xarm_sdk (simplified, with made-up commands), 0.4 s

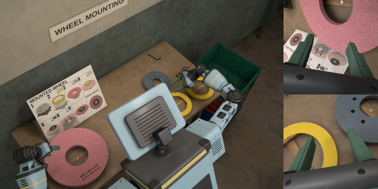R 498 -511 81, 36 67 -65, 88 -47 0, 56. L 534 343 197, 7 -63 -77, 27 75 -60, 56. Base. Camera -250 550 1733, 41 -42 -81, -65 -76 6
right.set_servo_cartesian([498.5, -511.0, 81.2, 180.0, -49.7, 62.0])
right.set_gripper_position(432)
left.set_servo_cartesian([533.8, 343.2, 197.2, -142.2, 13.2, 170.1])
left.set_gripper_position(436)
base.move(0.0, 0.0, 0.0)

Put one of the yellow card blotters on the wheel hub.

right.set_servo_cartesian([498.4, -510.9, 81.3, 179.8, -49.8, 62.1])
left.set_servo_cartesian([525.2, 430.0, 165.8, -132.6, 1.7, 176.4])
base.move(0.1, 0.0, 0.0)
